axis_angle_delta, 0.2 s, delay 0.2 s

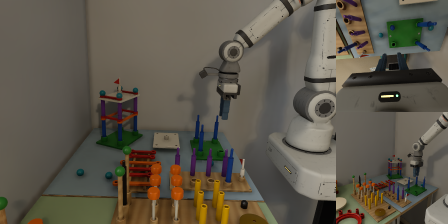R 382 2 172, 0 -1 -100, 2 -100 1, 30. Camera 585 856 433, 0 -96 -29, -100 -1 4

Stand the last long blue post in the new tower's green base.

position: 0.4 11.5 -0.2; rotation: 0.99 0.15 -0.02 0.5
